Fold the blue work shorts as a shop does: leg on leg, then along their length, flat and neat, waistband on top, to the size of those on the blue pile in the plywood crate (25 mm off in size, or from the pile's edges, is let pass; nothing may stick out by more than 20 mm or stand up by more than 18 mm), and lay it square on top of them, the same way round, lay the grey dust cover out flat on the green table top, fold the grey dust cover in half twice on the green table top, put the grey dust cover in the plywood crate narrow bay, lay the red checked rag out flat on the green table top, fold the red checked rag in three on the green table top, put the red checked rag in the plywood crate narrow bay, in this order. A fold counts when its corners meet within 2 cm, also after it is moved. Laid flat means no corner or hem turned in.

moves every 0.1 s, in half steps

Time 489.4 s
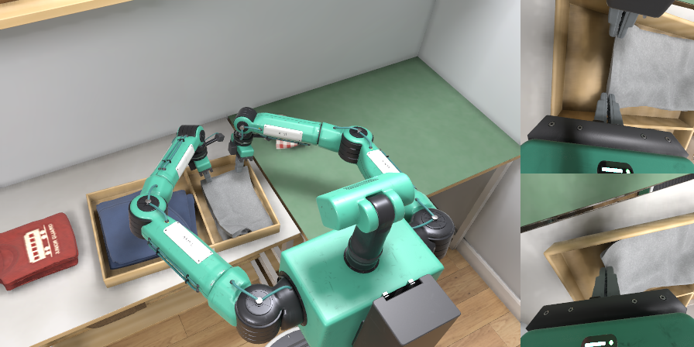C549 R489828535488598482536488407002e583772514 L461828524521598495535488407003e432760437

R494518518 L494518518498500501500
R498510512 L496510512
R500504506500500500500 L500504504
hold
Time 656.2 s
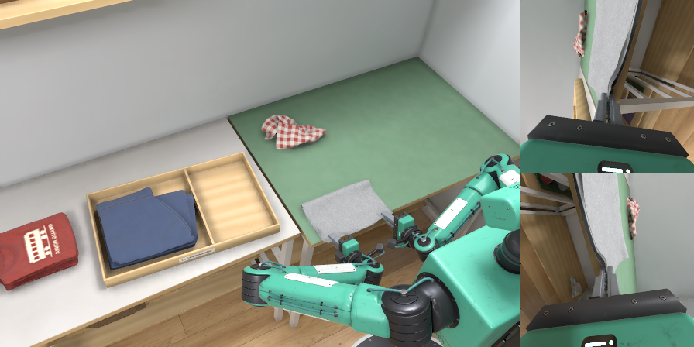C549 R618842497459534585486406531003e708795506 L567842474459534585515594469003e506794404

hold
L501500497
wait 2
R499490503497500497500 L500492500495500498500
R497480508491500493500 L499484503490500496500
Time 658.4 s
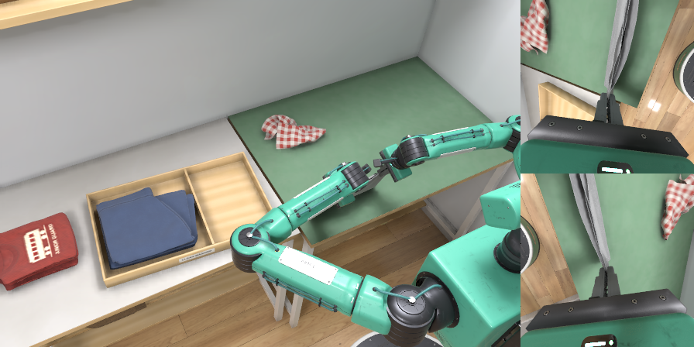C549 R611806515482592535457461581003e712760516 L561806490482592535543539419003e499759411

R493446535480484489500 L507448512479484487500
R495446539482484488500 L507446512480482489500
R495446541482482488500 L509446511480482489500
R495450541481482486500 L513450510480482489500e520474533
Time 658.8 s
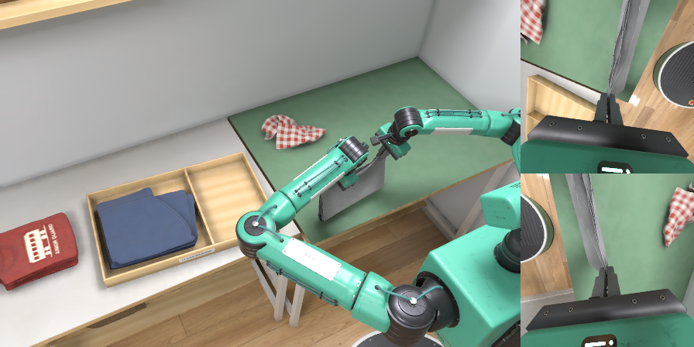C549 R610795524487597519444477580003e709753516 L563795493488597519556523420003e503754418

R493456540481484486500 L514456507482482488500
R489460537484484487500 L516460506482482488500
R486466534487480490500 L515466505485480489500
R484472530492476492500 L518472501490476491500
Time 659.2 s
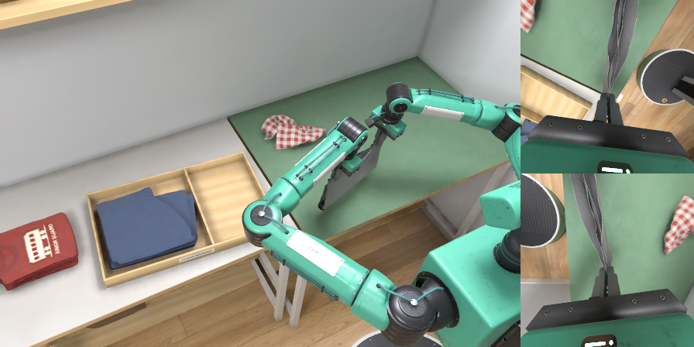C549 R607787532494600507432491573003e702749517 L566788495494600506568509427003e507750424

R484476528495474493500e463480500 L520476496495474493500
R481476527498472494500 L523478493497472497500
R480478525498472496500 L522478491497472497500
R480482525498472496500 L524482490496472495500e510480509
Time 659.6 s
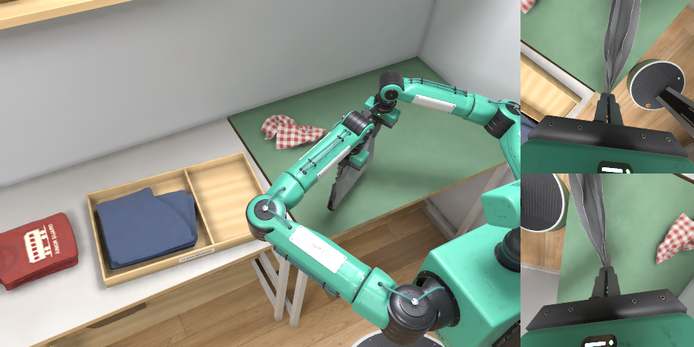C549 R603783538496600503419495558003e695745517 L571783493496600503581505442003e509747427

R479482524498472496500e457490496 L525484492498472494500e509466505
R479486522498472494500e455486495 L527486491498472496500e509474507
R479486522498472496500e455486495 L527486493498472496500e511486511
R478494520498472496500e455496495 L527494493496472495500
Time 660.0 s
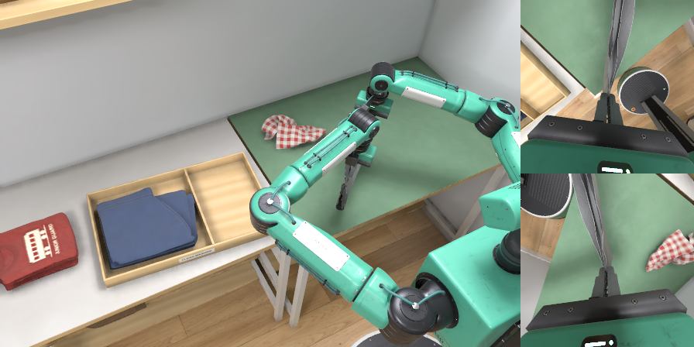C549 R599781543499600501410498543003e687743516 L575781492499600501590502457003e511742428

R479496522499470498500e456496494 L525496498497470497500
R478498520499470498500 L527496502499470498500
R477500518502472499500 L528500504500472500500
R475496519503472501500 L528496504500472500500
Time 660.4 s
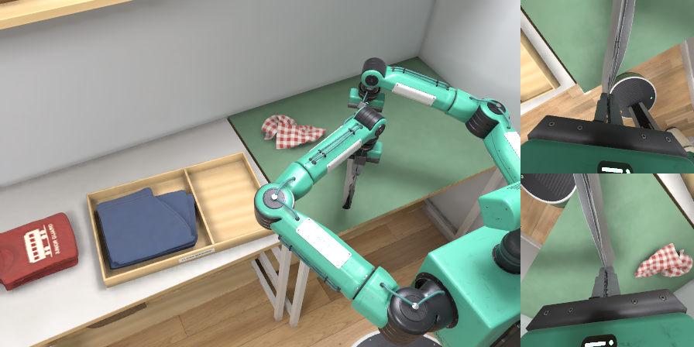C549 R593780548500600500402500521003e679742514 L581781493500600500598500479003e514741431

R475498517503472501500 L530498505500472500500
R476498514500472500500 L529498507500472500500
R477498512502474499500 L527500508500474500500
R478498509502478499500 L524500505500476500500
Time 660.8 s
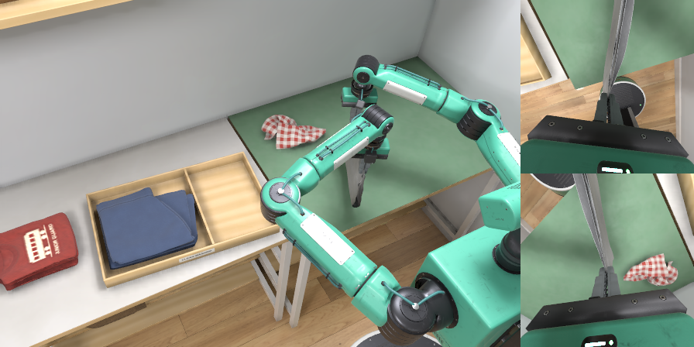C549 R588781551500600500400500501003e672742512 L587781495500600500600500499003e518741435

R483496507503482501500 L520498502500482500500
R491496504501488502500 L516498502500488500500
R496498502500494500500
R500498500
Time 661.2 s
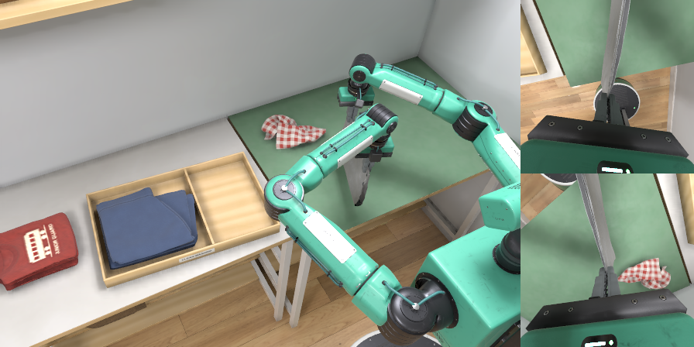C549 R586781552500600500400500493003e668741511 L590781496500600500600500507003e520740437

hold
hold
hold
B501502501
B506507505
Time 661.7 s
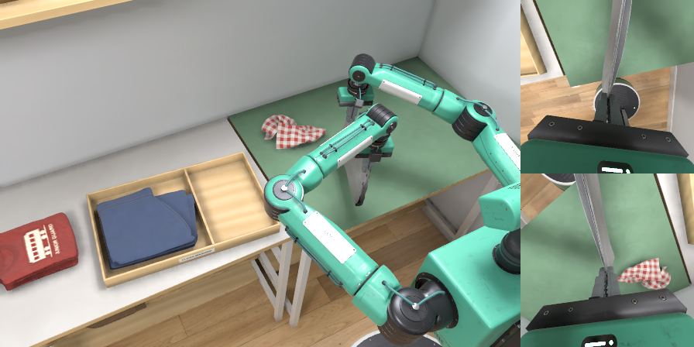C549 R585780552500600500400500493003e667741511 L589781496500600500600500507003e520740437

B512516511
B520526517
R491502499502500499500 B526535522
B531542528
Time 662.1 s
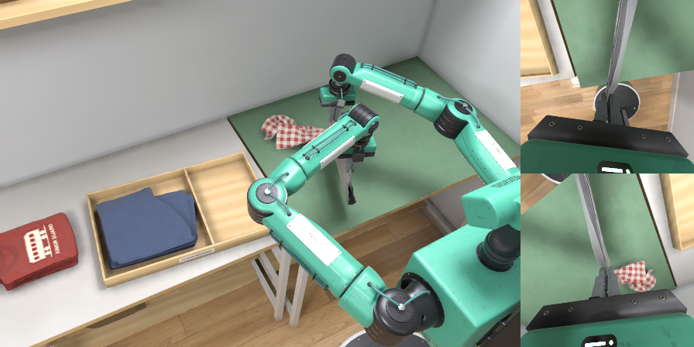C549 R566780551499600500401499489003e649741514 L572781496500600500599500511003e505740433

B534547532
B538551534
B540555536
B541556537
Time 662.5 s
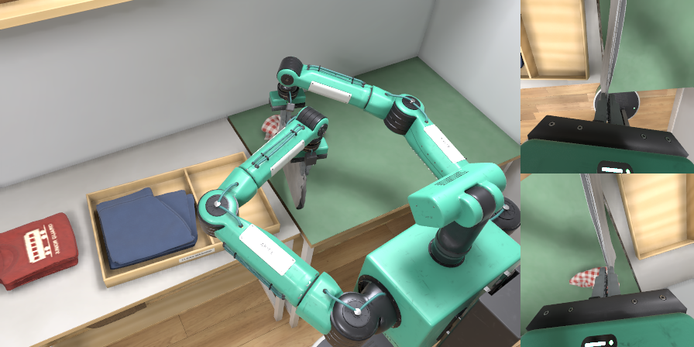C549 R523780547499600500402499479003e610741518 L535781492500600500598500521003e474740423

B539554536
B538552535
B535548532
B531542528
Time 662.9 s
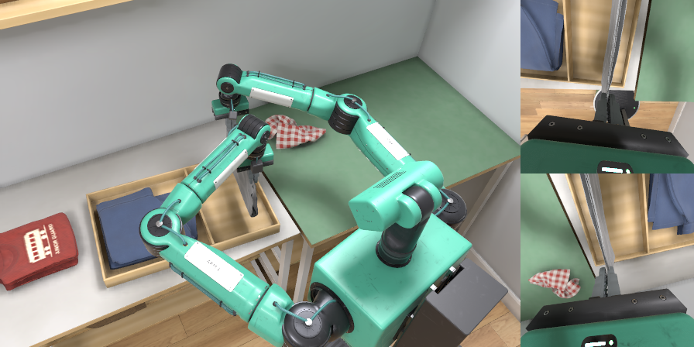C549 R479780537500600500405500469003e569741518 L496781484500600500595500531003e444740409

B526535524
B520527518
B514518512
B507509506
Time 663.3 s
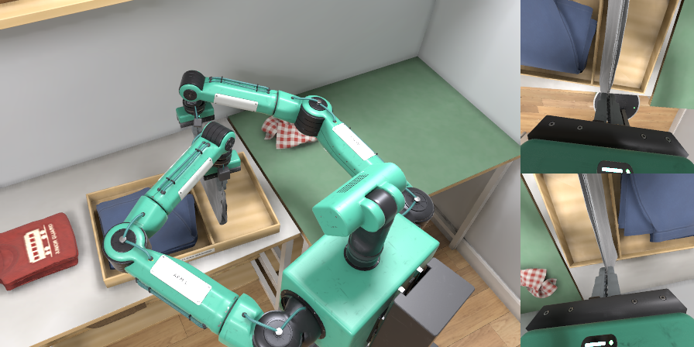C549 R455781530500600500407500464003e547741516 L475781478500600500593500536003e427740400

hold
hold
hold
hold
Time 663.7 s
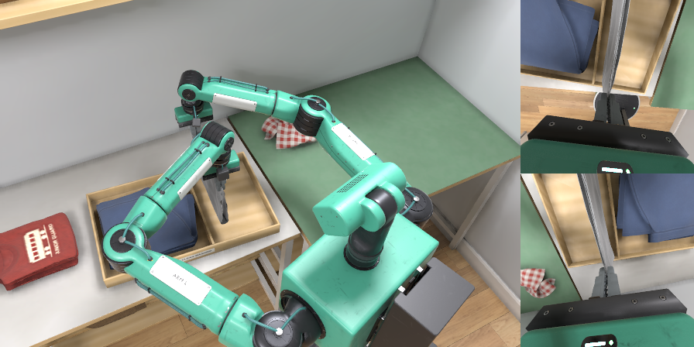C549 R455780530499600500407499464003e546741515 L475781478500600500593500536003e427740400

hold
hold
hold
hold
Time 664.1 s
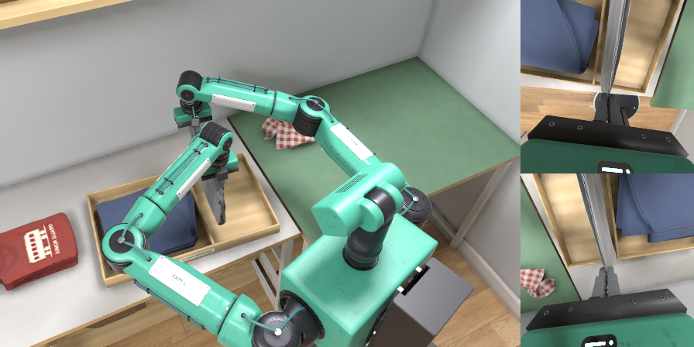C549 R454780530500600500407500464003e545741515 L475781478500600500593500536003e426740400

R504498498 L502498499500500500500
hold
hold
R501498497
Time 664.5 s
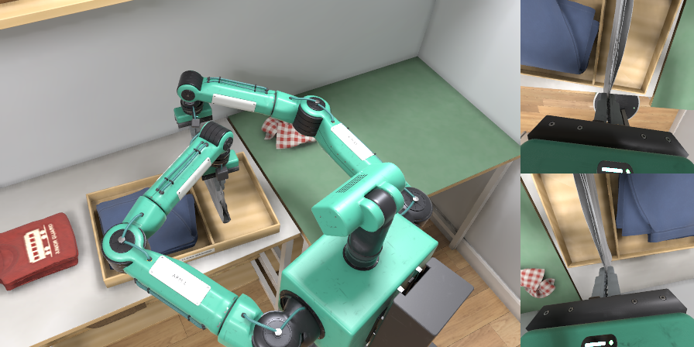C549 R454781530500600500407500464003e546741515 L475781478500600500593500536003e427740400

hold
hold
hold
hold
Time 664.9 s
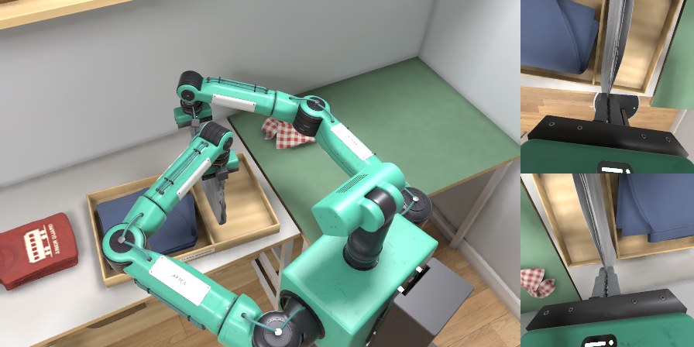C549 R454781530500600500407500464003e545741515 L475781478500600500593500536003e427740400

hold
hold
hold
hold
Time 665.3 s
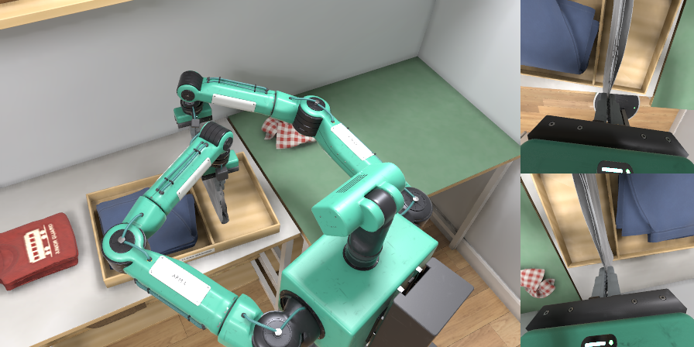C549 R454781530500600500407500464003e545741515 L475781478500600500593500536003e427740400

hold
hold
L501500497
R502506499 L501508497
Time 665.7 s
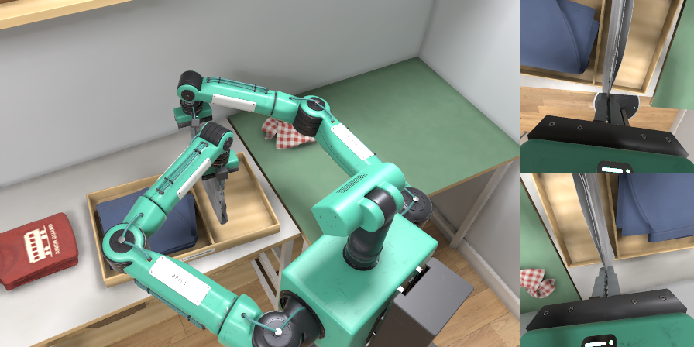C549 R454780530500600500407500464003e545741515 L475781478500600500593500536003e426740400

R502518499 L500518496
R502534499 L500530496
R502544499 L500542496
R499550498 L500550496
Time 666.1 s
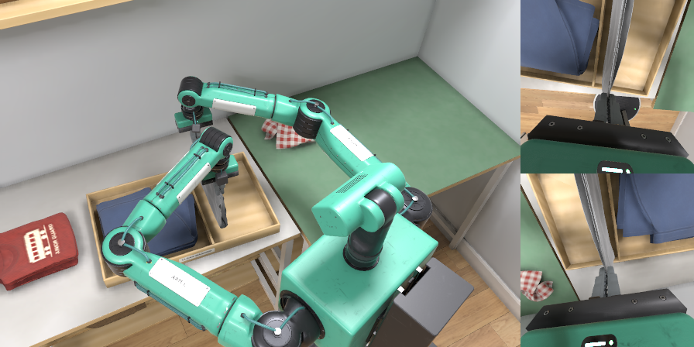C549 R454787530500600500407500464003e546745516 L474787477500600500593500536003e426744400

R499550498 L498550494
R497550499 L498550494
R497550499 L498550494
R499548498 L500548496498500501500
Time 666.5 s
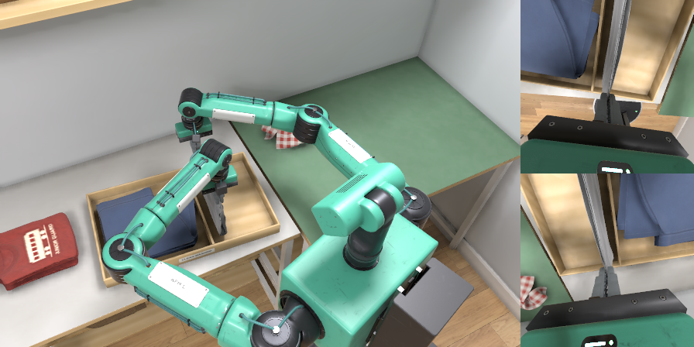C549 R454797529500600500407500464003e546751516 L474797477500600500593500536003e425750399

R503544501499500503500e503522501 L504544498497500503500e503518507
R510540504498500505500 L512540502498500505500e509512516
R520536507499500507500 L521538504498500505500
R531534511499500507500 L531536507496500506500
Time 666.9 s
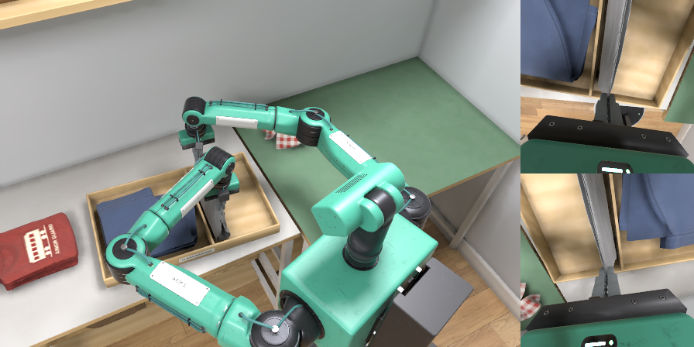C549 R455807530497600499407497464003e549756519 L475807478497600499593503536003e426753401

R534532514499500507500 L537534511497500508500
R539532516499500507500 L542534513499500507500
R544532517499500509500 L544532512499500507500
R545530516498500510500 L547532513496500506500
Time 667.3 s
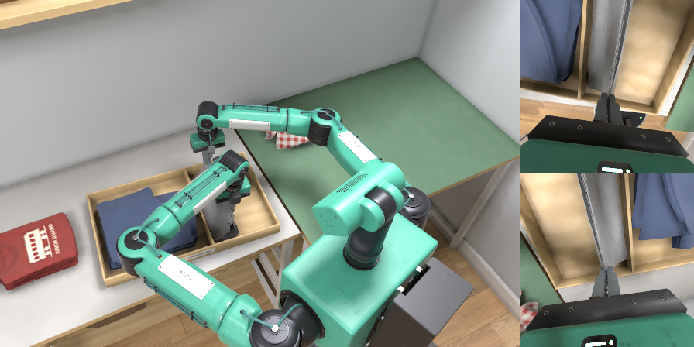C549 R463814533492600497407492464003e560761524 L482814481492600497593509536003e431756408

R545530516497500508500 L547532513496500506500
R542532517499500507500 L544534512497500508500
R538532514499500507500 L541532509499500507500
R536532513499500507500e541518511 L538532508499500507500
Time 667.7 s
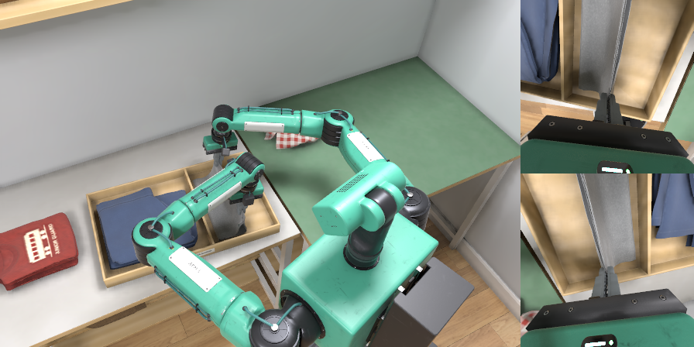C549 R471821536487599495407486465003e571767528 L491821484487599495592514535003e438759417

R534532514499500507500e541518509 L536532509496500506500
R532532515497500508500e540520507 L536532509497500508500
R533534512497500508500 L535534507497500508500
R533534512499500509500 L535534507497500508500
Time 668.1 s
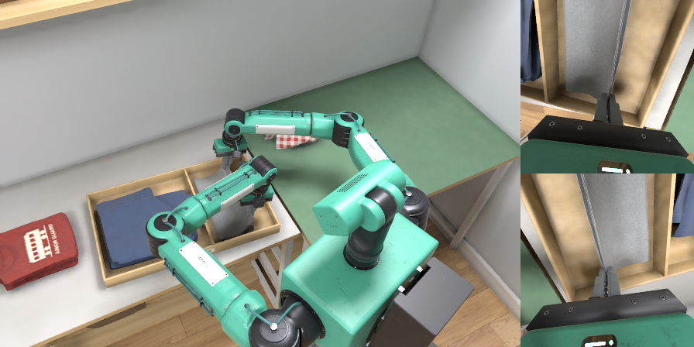C549 R478829539482598493408481465003e580770530 L498828487482598493592520535003e445762423

R531530513499500509500 L534532508496500506500e539512531
R529528512499500507500 L533530506498500505500
R526524511499500507500 L528524506498500505500
R518518508 L522520502498500505500
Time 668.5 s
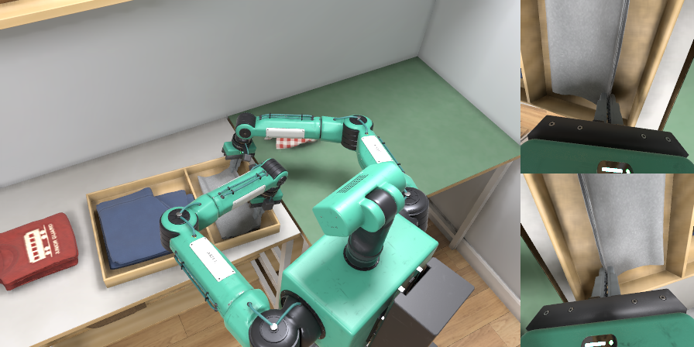C549 R485835541477597491409476465003e589775531 L504835489477597491591524534003e453764429

R513512505500500504500 L515512500
R506506504 L508506499
hold
hold
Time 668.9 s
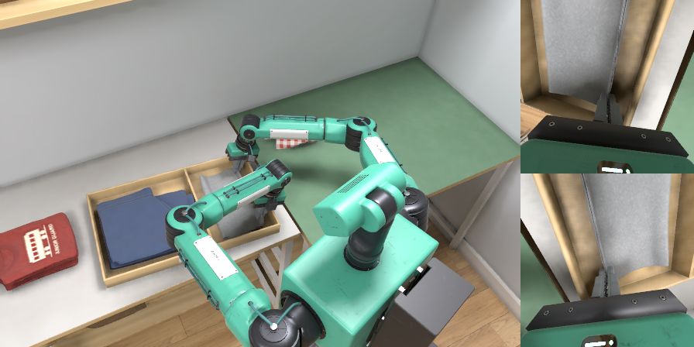C549 R486838542476597490410474465003e591776531 L506836490476597491590526534003e455765431

hold
R500498500502500504500 L502502495499500503500
R500500500499500507500 L502506495496500506500
R502504499496500512500 L503508497496500510500
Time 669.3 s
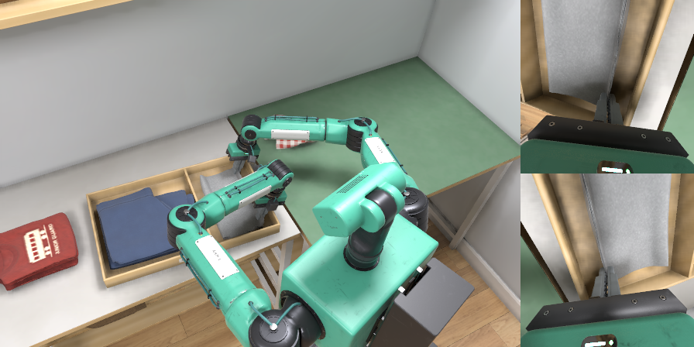C549 R487838542473596489411471466003e592777531 L506837490473596490590529534003e456765431

R500504500495502515500 L503510497495498513500
R503504501497502514500 L503510497495500513500
R502504499496500512500 L501510497495500513500
R500506500498500510500 L501508497496500510500
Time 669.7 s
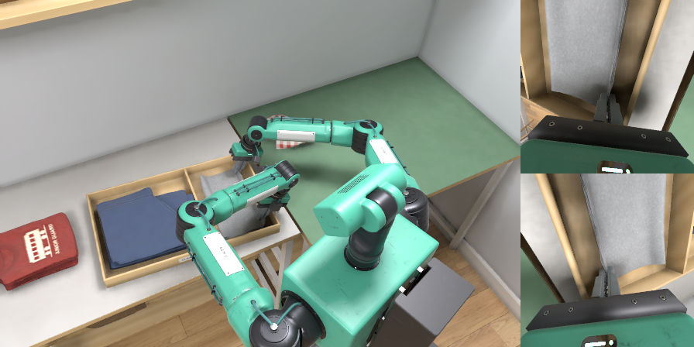C549 R487839542464592486414462467003e597779531 L507839490464592486586539533003e461765435

R500506500499500507500e506504498
L498506496499500503500
hold
hold
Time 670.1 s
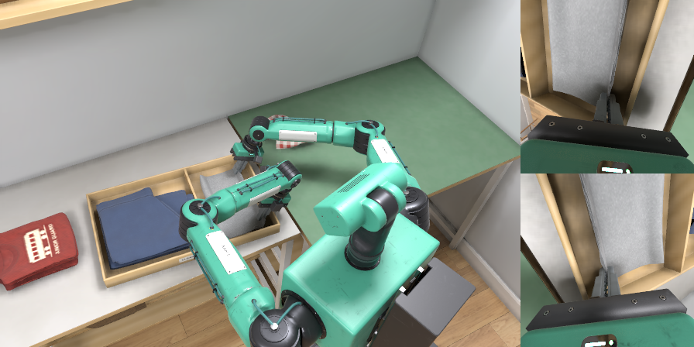C549 R487839542462591486415459467003e598779531 L507839490461591486585541533003e464765436

hold
R499504498500500500510 L500504496499500498510
L500502496
R502498499 L501500497
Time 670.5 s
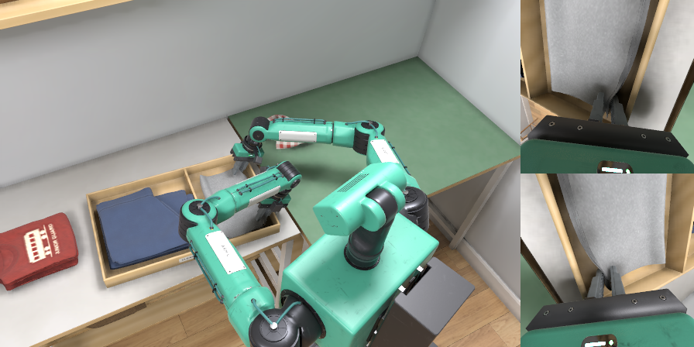C549 R487840542462591485415459468013e598780531 L507839490462591485585541532013e463765436

R504490498 L502492499
R506486498 L506488498
R506486498 L506486500
R506484500 L507486501
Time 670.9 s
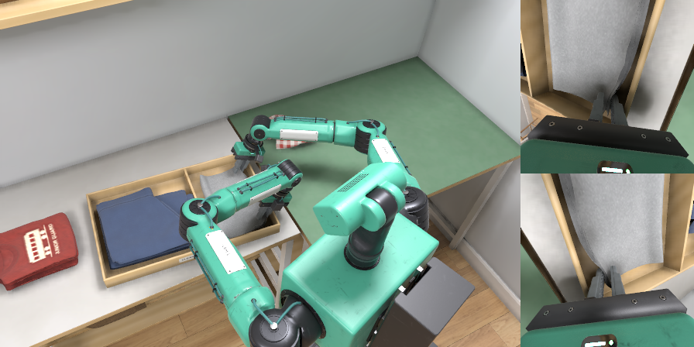C549 R488838542462591486415459467013e599779531 L508837490462591485585541532013e464764436

R510480502501500497500 L510482502502500499500
R512472504500500496500 L512476502503500497500
R514466503502500495500 L514470503502500495500
R512466502503500492500 L512468502503500492500
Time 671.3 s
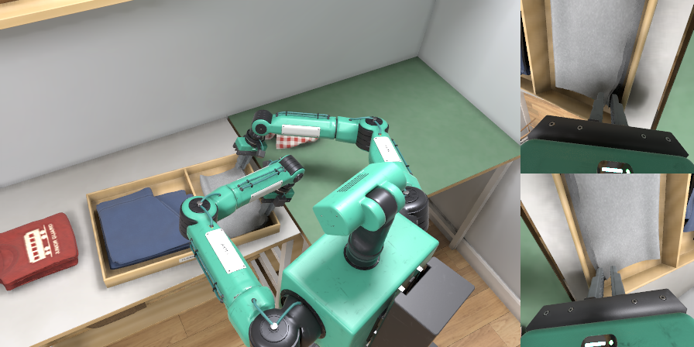C549 R490833543464592486414461467013e601776532 L510833491464592486586539533013e464763436

R508468499505500487500 L508470499504500488500
R501470497508500482500 L501472497508500482500
R496474495508500477500 L497474497508500477500
R494476496508500477500 L494476496508500477500
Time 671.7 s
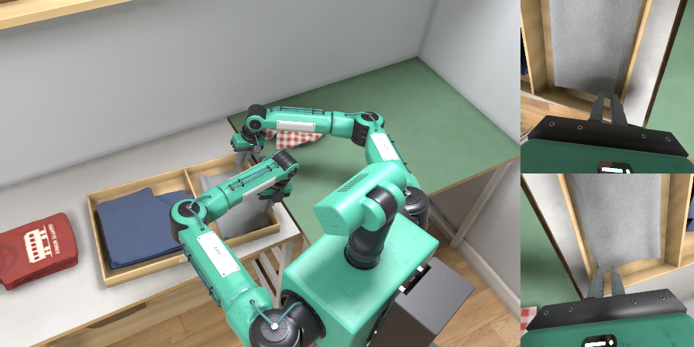C549 R491827543477597491409475465013e596772532 L510827492477597491591525534013e458762433

R493480494507500480500 L494480496507500480500
R494486496507500486500 L493486494505500485500
R493488494504500490500 L495490493504500490500
L497494497
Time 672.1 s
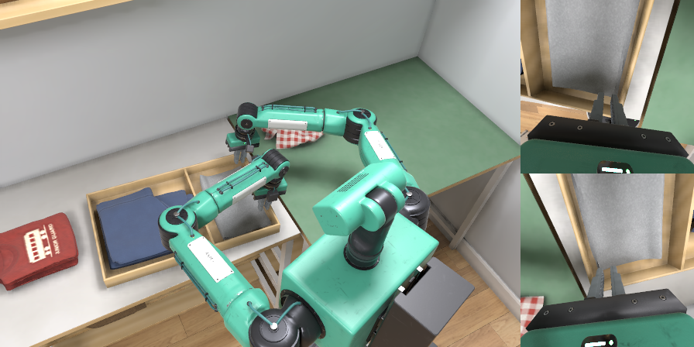C549 R490825543486599495408485465013e589768532 L509825491486599495592515535013e452763428

hold
hold
hold
hold
L498498496
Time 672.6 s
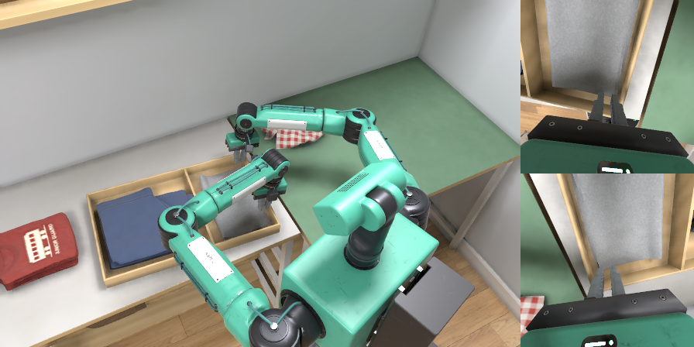C549 R489825543487599495407486465013e589768532 L509825491487599495593514535013e451763428

R498498496 L498498494
R498498494 L498498494e497494499
Re494494500
R498496496
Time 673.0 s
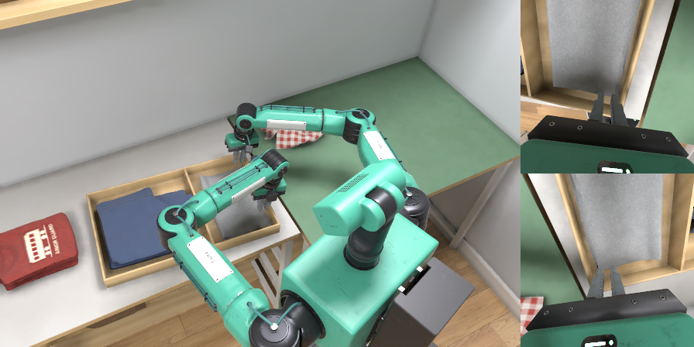C549 R489825542487599495407486465013e588768532 L509825491487599495593514535013e451762428

hold
hold
R503492497500506500503 L498506494501500497497
R506484498499514498507 L494516492502500495500
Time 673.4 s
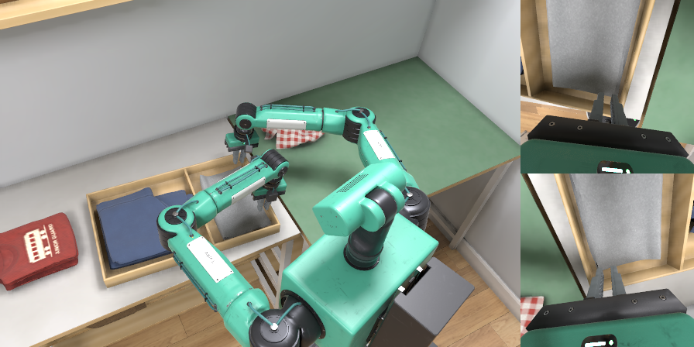C549 R489824542487599495407486466016e588767532 L509825491487599495593514535011e451762428

R507474497500524496500 L490526487504500490497
R511468495500532494504 L491534484505500487490
R515466494497536493500 L491534484505500487500
R519466494497536493503 L495530489505500487500
